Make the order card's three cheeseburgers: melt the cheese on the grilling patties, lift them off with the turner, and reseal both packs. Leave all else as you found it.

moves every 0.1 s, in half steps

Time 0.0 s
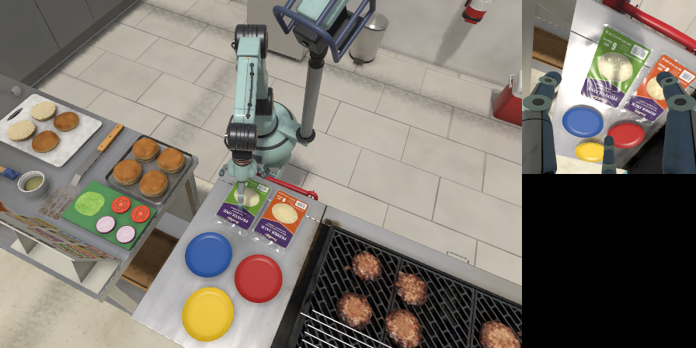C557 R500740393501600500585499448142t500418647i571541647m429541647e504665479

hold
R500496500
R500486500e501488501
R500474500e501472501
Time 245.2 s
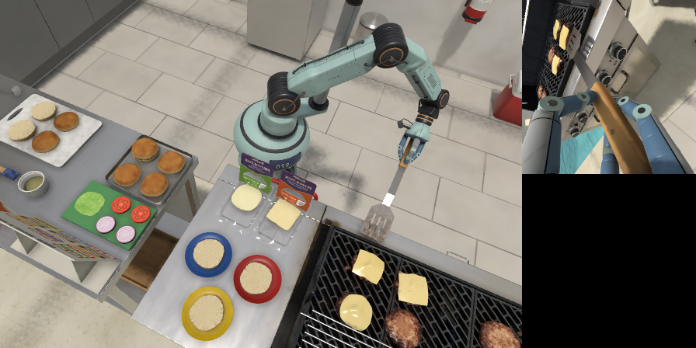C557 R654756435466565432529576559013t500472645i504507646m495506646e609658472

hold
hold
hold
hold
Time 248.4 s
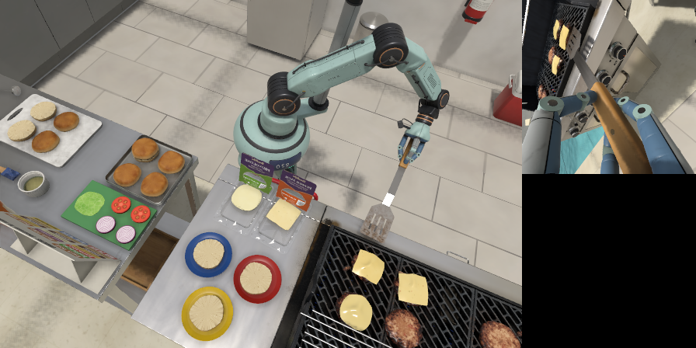C557 R654756435466565432529576559013t500472645i504507646m495506646e609658472

hold
hold
hold
hold
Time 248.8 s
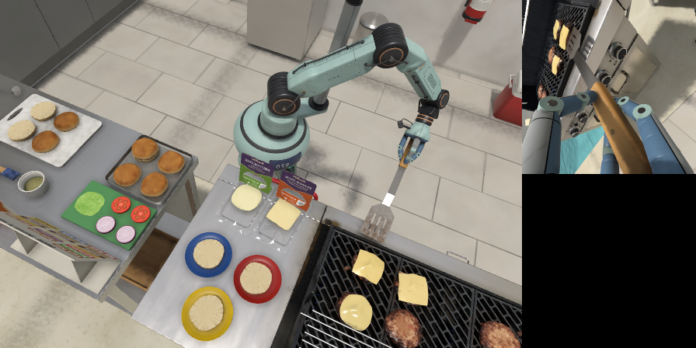C557 R654756435466565432529576559013t500472645i504507646m495506646e609658472

hold
hold
hold
hold
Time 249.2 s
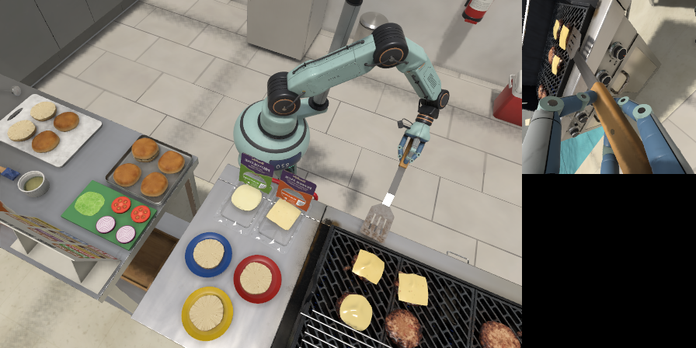C557 R654756435466565432529576559013t500472645i504507646m495506646e609658472

hold
hold
hold
hold
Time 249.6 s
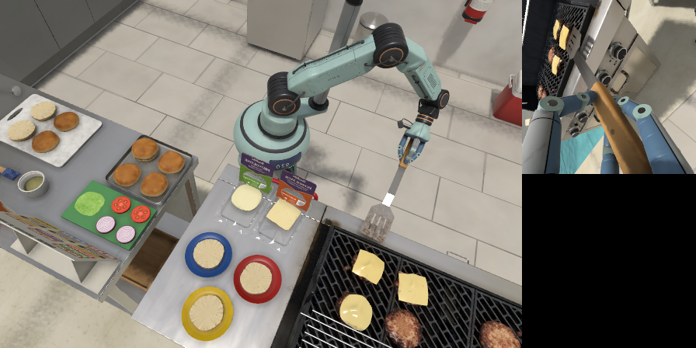C557 R654756435466565432529576559013t500472645i504507646m495506646e609658472

hold
hold
hold
hold
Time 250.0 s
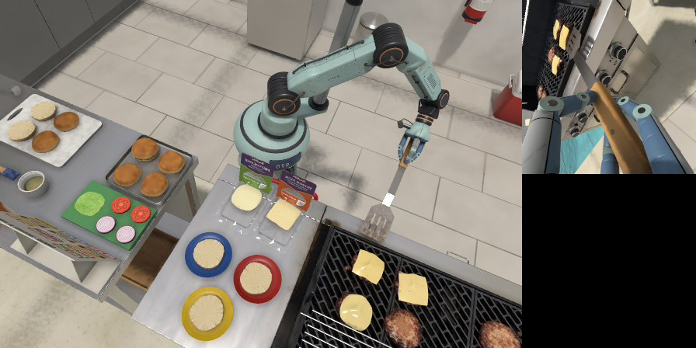C557 R654756435466565432529576559013t500472645i504507646m495506646e609658472

hold
hold
hold
hold
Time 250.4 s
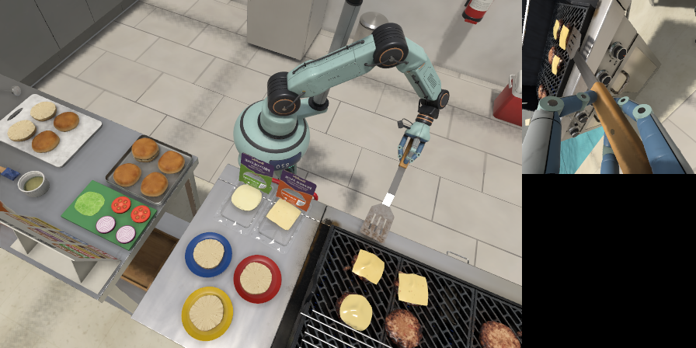C557 R654756435466565432529576559013t500472645i504507646m495506646e609658472

hold
hold
hold
hold
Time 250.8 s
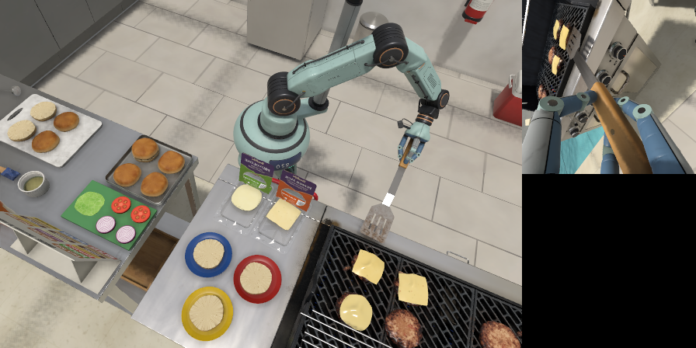C557 R654756435466565432529576559013t500472645i504507646m495506646e609658472

hold
hold
hold
hold
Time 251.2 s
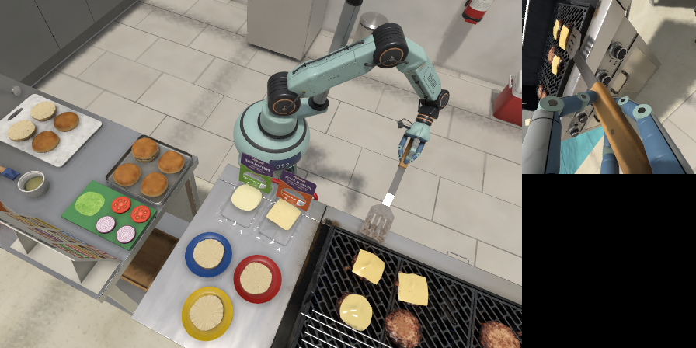C557 R654756435466565432529576559013t500472645i504507646m495506646e609658472

hold
hold
hold
hold
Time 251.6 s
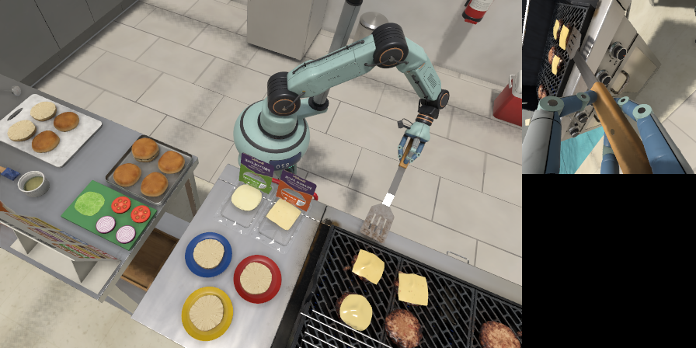C557 R654756435466565432529576559013t500472645i504507646m495506646e609658472

hold
hold
hold
hold
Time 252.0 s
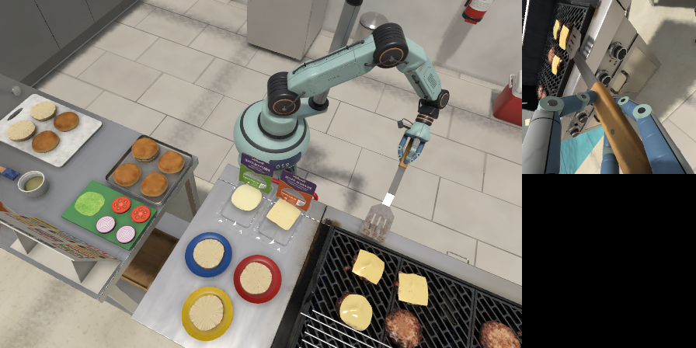C557 R654756435466565432529576559013t500472645i504507646m495506646e609658472

hold
hold
hold
hold
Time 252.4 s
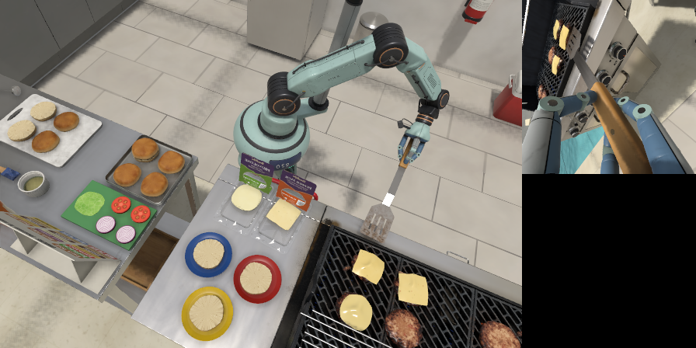C557 R654756435466565432529576559013t500472645i504507646m495506646e609658472

hold
hold
hold
hold
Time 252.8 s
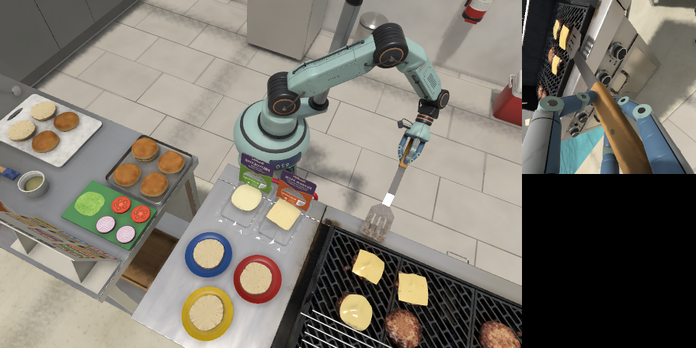C557 R654756435466565432529576559013t500472645i504507646m495506646e609658472

hold
hold
hold
hold
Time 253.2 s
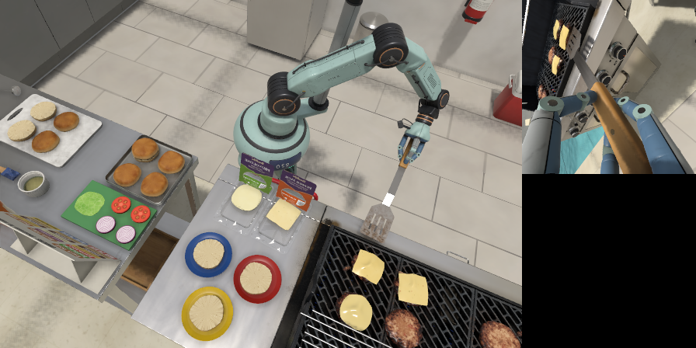C557 R654756435466565432529576559013t500472645i504507646m495506646e609658472

hold
hold
hold
hold
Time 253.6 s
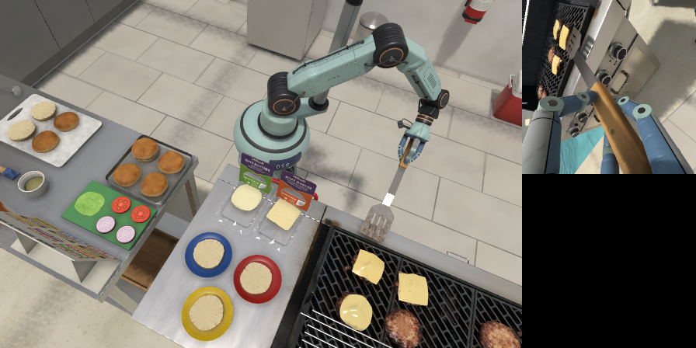C557 R654756435466565432529576559013t500472645i504507646m495506646e609658472

hold
hold
hold
hold
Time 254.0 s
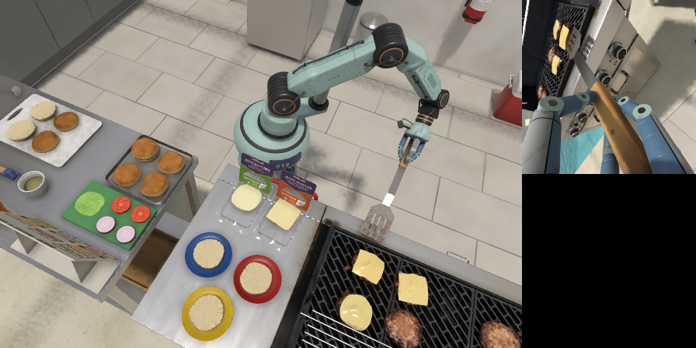C557 R654756435466565432529576559013t500472645i504507646m495506646e609658472

hold
hold
hold
hold
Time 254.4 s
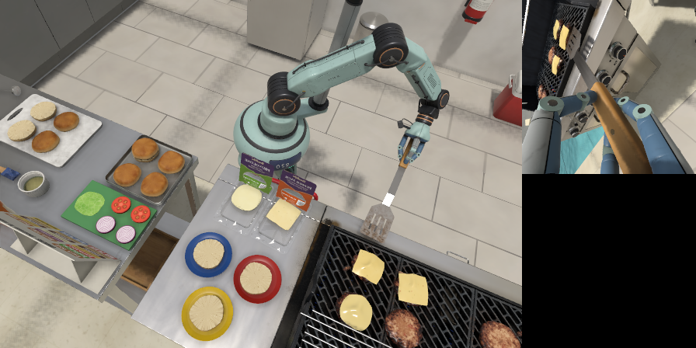C557 R654756435466565432529576559013t500472645i504507646m495506646e609658472

hold
hold
hold
hold
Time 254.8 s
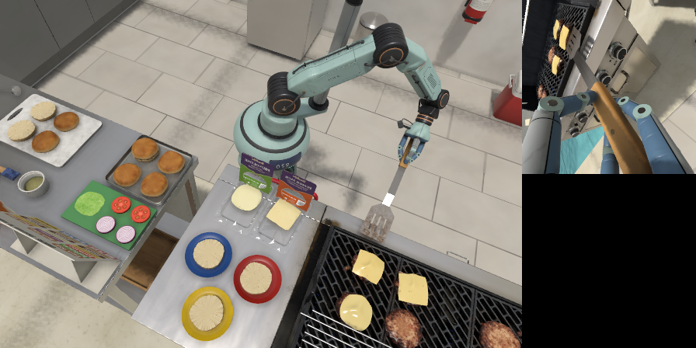C557 R654756435466565432529576559013t500472645i504507646m495506646e609658472

hold
hold
hold
hold
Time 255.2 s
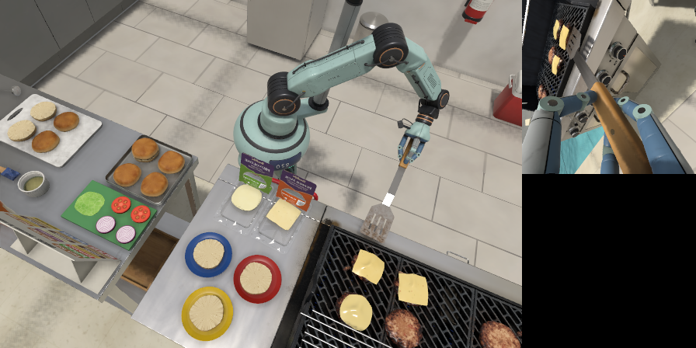C557 R654756435466565432529576559013t500472645i504507646m495506646e609658472

hold
hold
hold
hold
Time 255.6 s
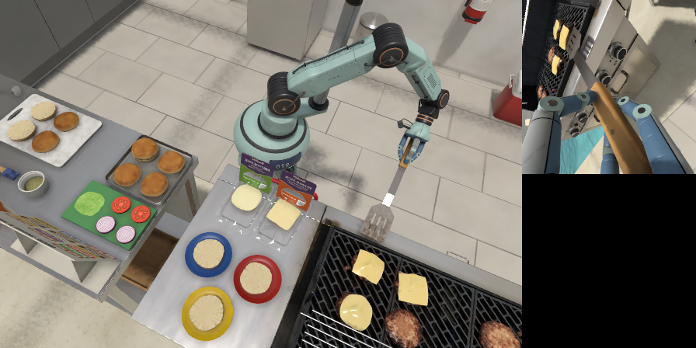C557 R654756435466565432529576559013t500472645i504507646m495506646e609658472

hold
hold
hold
hold
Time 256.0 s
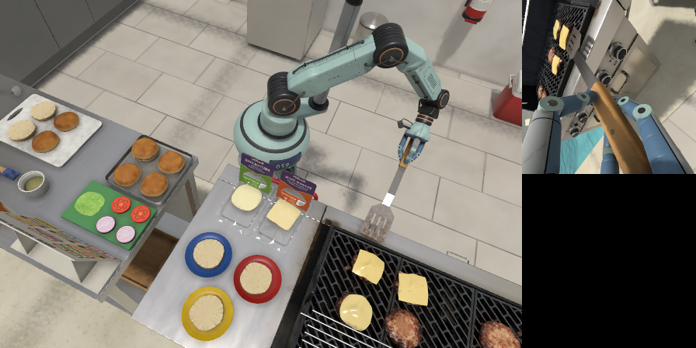C557 R654756435466565432529576559013t500472645i504507646m495506646e609658472

hold
hold
hold
hold
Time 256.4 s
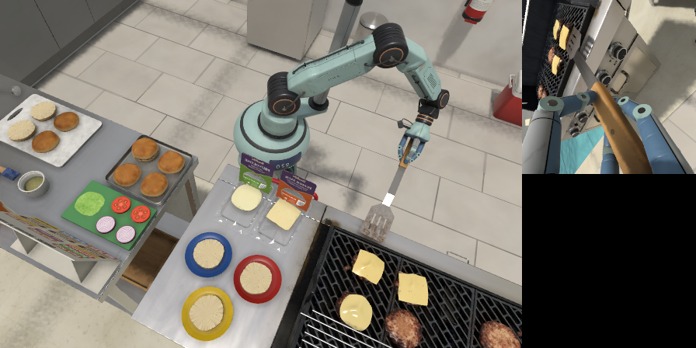C557 R654756435466565432529576559013t500472645i504507646m495506646e609658472

hold
hold
hold
hold
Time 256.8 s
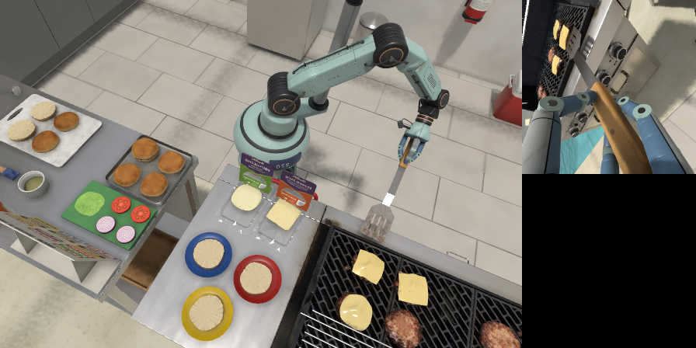C557 R654756435466565432529576559013t500472645i504507646m495506646e609658472

hold
hold
hold
hold
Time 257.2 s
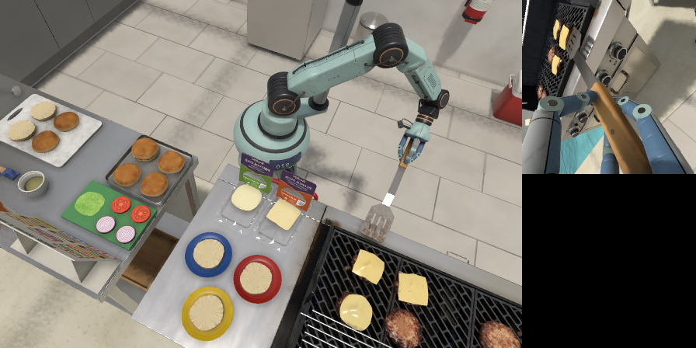C557 R654756435466565432529576559013t500472645i504507646m495506646e609658472

hold
hold
hold
hold
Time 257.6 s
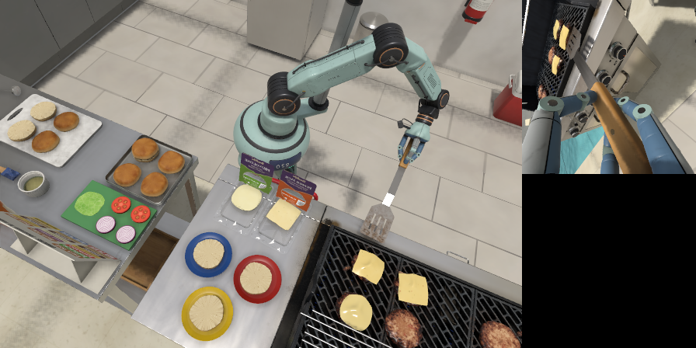C557 R654756435466565432529576559013t500472645i504507646m495506646e609658472

hold
hold
hold
hold
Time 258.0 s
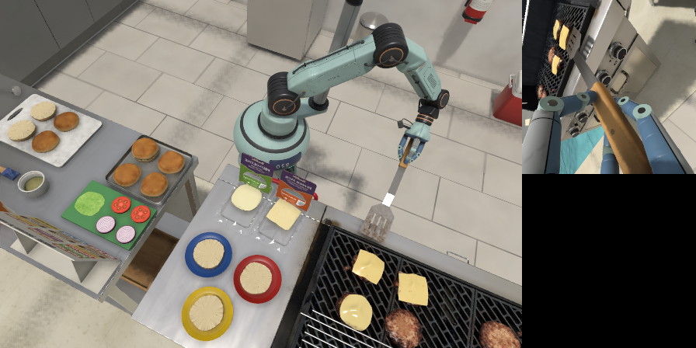C557 R654756435466565432529576559013t500472645i504507646m495506646e609658472

hold
hold
hold
hold
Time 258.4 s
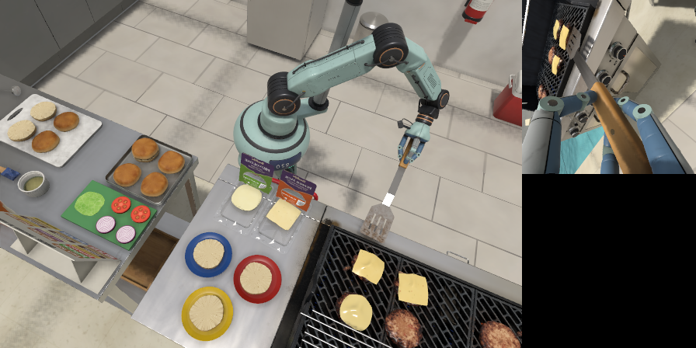C557 R654756435466565432529576559013t500472645i504507646m495506646e609658472

hold
hold
hold
hold
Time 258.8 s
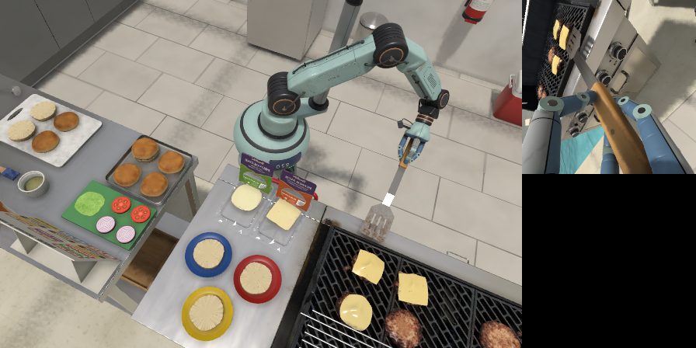C557 R654756435466565432529576559013t500472645i504507646m495506646e609658472

hold
hold
hold
hold
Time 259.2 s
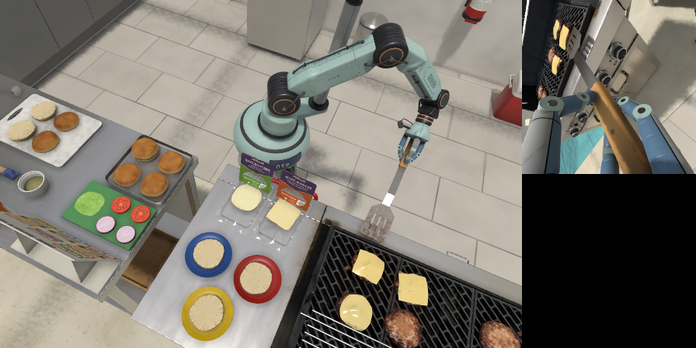C557 R654756435466565432529576559013t500472645i504507646m495506646e609658472

hold
hold
hold
hold
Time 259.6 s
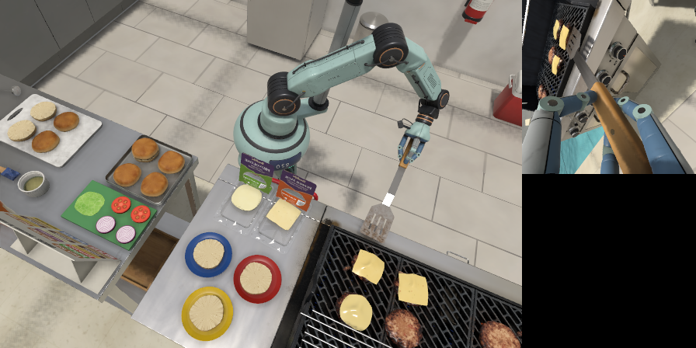C557 R654756435466565432529576559013t500472645i504507646m495506646e609658472

hold
hold
hold
hold
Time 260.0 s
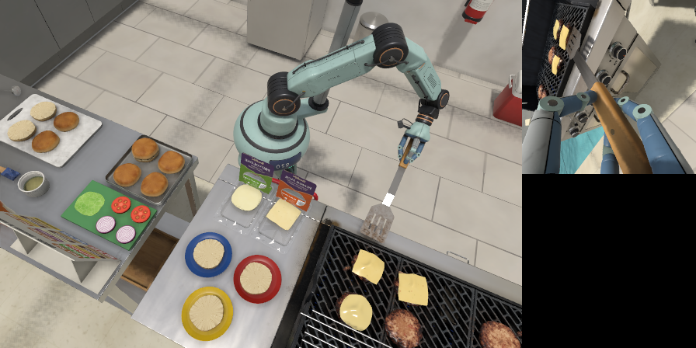C557 R654756435466565432529576559013t500472645i504507646m495506646e609658472

hold
hold
hold
hold
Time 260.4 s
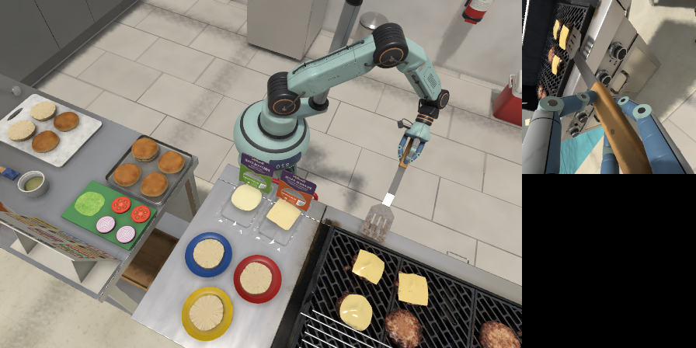C557 R654756435466565432529576559013t500472645i504507646m495506646e609658472

hold
hold
hold
hold
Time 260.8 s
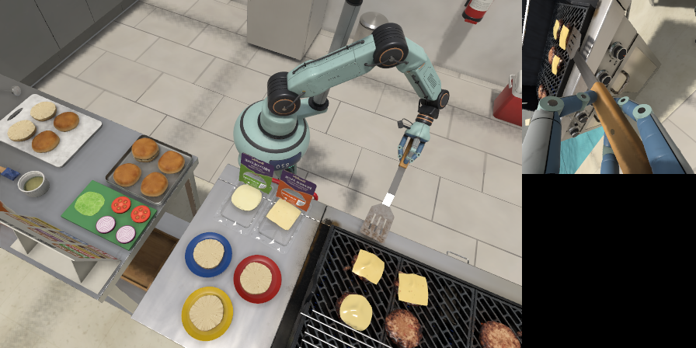C557 R654756435466565432529576559013t500472645i504507646m495506646e609658472

hold
R501514497
R498528494502500499500
R497532492
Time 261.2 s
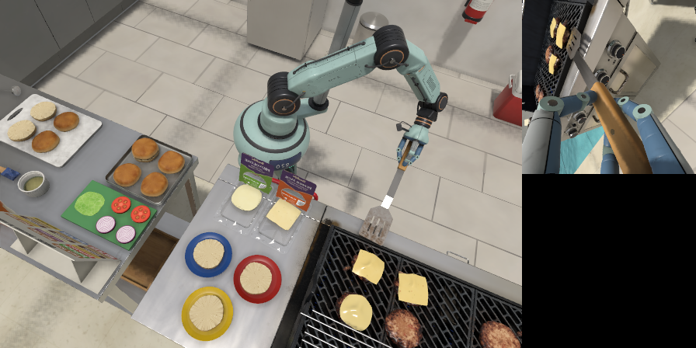C557 R654760434466566433529575559013t500472645i504507646m495506646e610659472

R497530495
R499528498
R500522500
R499514498503500498500
